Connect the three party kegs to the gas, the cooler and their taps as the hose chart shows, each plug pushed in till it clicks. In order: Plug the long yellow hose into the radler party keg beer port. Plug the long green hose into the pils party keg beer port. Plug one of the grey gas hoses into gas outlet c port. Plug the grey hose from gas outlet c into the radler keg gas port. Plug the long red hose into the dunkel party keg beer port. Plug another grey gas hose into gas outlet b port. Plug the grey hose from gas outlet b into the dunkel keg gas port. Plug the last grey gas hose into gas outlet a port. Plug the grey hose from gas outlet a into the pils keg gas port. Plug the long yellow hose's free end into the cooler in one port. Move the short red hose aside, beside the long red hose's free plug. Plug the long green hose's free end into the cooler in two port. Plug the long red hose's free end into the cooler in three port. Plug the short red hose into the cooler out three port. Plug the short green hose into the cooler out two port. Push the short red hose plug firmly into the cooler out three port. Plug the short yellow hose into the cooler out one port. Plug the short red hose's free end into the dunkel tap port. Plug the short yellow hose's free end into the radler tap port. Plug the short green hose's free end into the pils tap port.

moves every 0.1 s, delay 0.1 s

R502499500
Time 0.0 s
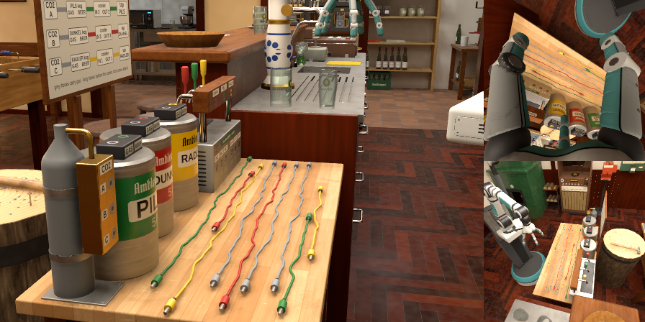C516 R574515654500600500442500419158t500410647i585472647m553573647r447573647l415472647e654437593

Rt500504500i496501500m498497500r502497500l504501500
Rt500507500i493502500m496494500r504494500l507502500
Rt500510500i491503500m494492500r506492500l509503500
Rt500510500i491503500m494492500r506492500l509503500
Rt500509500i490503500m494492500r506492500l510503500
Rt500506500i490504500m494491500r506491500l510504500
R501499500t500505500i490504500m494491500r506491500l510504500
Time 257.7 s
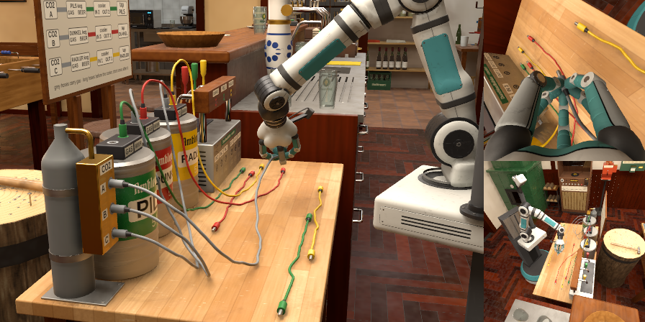C516 R527598631515580558449557435011t500487643i512496643m510510643r491510643l489496643e600489582

R473469464494511512500
R473469463494511512500
R473468463493510512500
R474468464493510512500
R474469464494510512500
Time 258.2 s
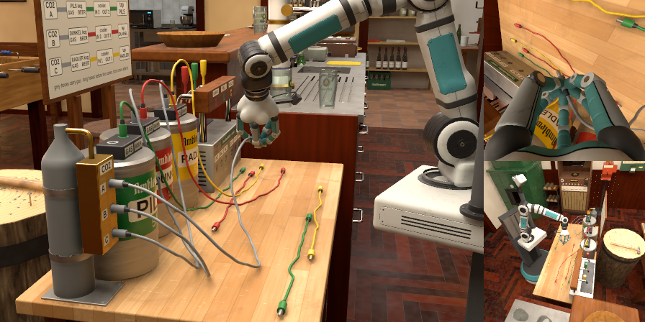C516 R511581611506588547426535443011t500487643i512496643m510510643r491510643l489496643e602489579

R474469464494510512500
R474468463493510512500
R475468463493511513500
R475468464493511513500
R475469464493510512500
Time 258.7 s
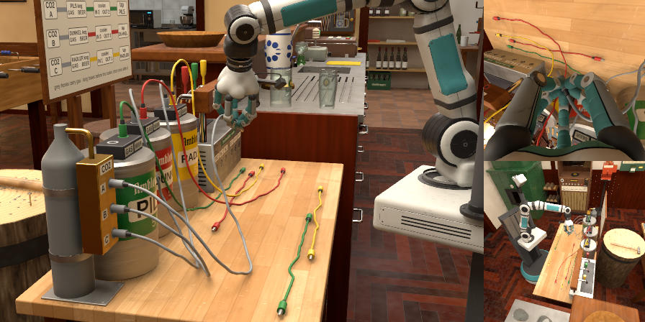C516 R496565590493593536411510457011t500487643i512496643m510510643r491510643l489496643e600489576

R474469463493510512500
R474469463493510513500
R474469462493510513500
R474471462493510513500
R473471462493510513500
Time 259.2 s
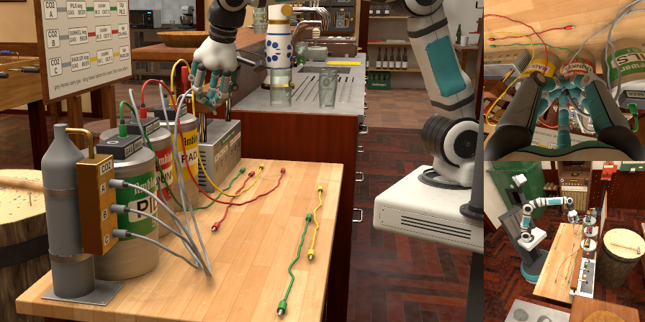C516 R480548570478594528404485475011t500487643i512496643m510510643r491510643l489496643e594491572

R473472463493510514500
R472475462492510514500
R469480462492511514500
R466485462492511515500
R463494463493510515500
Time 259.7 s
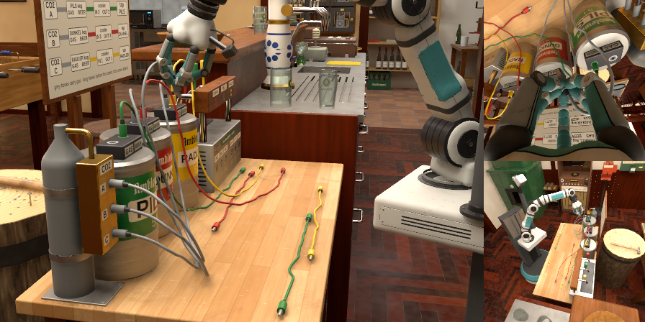C516 R464535549461589522408460498011t500487643i512496643m510510643r491510643l489496643e584497565

R462502465493509514500
R463512470494508512500
R468518475495507511500
R475519481495506509500
R482518486496504507500
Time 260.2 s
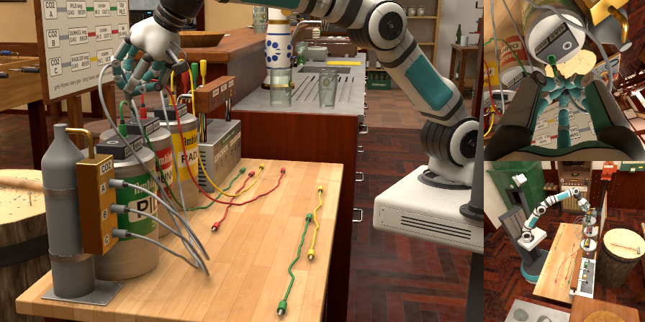C516 R443538531445581520421441519011t500487643i512496643m510510643r491510643l489496643e571509556

R490517493i487504492m490489492r510489492l513505492
R498516498
R502512500500500501500
R502508500
R501505500
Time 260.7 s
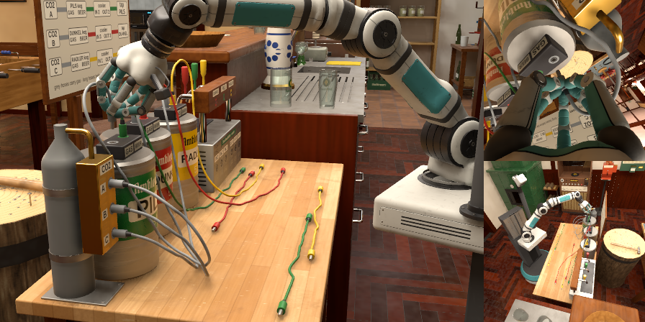C516 R437547527440578520426437524010t500487643i512496643m510509644r491510643l489496643e568511554

R501503501
R502501501
hold
hold
hold
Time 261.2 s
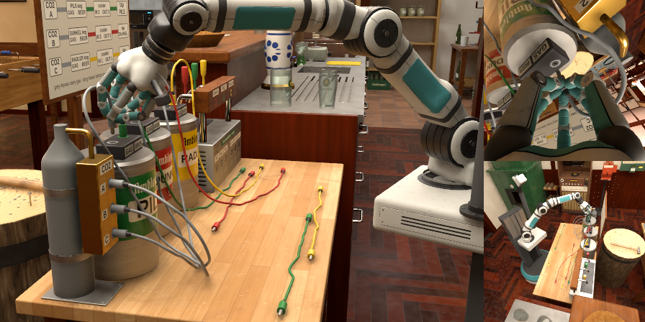C516 R437549527440578520426437524010t500487643i512496643m510509644r491510643l489496643e569511554

hold
R501504500498501499500
R501508499497503498500
R501508500
R502504500499501500500
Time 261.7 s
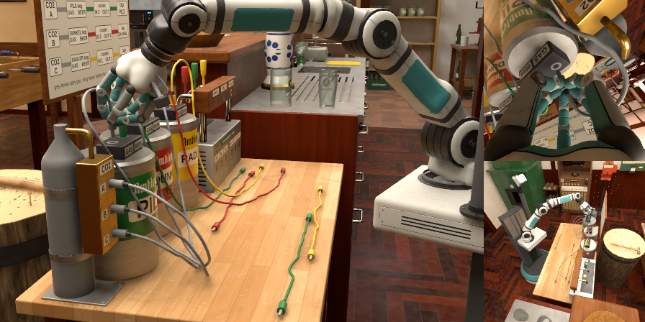C516 R437551526442579519425439527010t500487643i512496643m510509644r491510643l489496643e567512554

R502501501
R502501500
R502502500
R502502500
hold
